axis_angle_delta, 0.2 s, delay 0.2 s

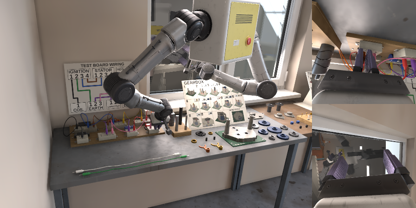R 283 -64 1185, 85 20 48, -52 38 76, 94. L 250 178 817, 50 -25 -83, 44 90 -1, 9. Base. Camera -616 1081 1411, 65 -67 -35, -71 -70 3

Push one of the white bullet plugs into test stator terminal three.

right position: 0.0 0.0 0.0
left position: -0.1 0.0 0.0; rotation: 0.84 0.54 0.01 0.8; gripper: 2.4
base: 0.0 0.0 0.0
